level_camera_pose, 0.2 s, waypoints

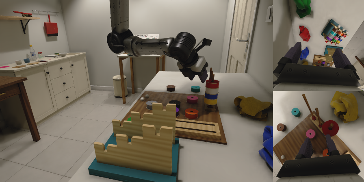R 243 196 663, 51 75 41, 63 0 -78, 43. L 138 -46 4, 0 100 0, -95 0 32, 94. Base. Camera 356, -2 35 94, 100 6 0
R561549416551575541563500422043 L535489251500600500405500532094 B500500500

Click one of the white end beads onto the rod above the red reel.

R551554423555573541560500420034
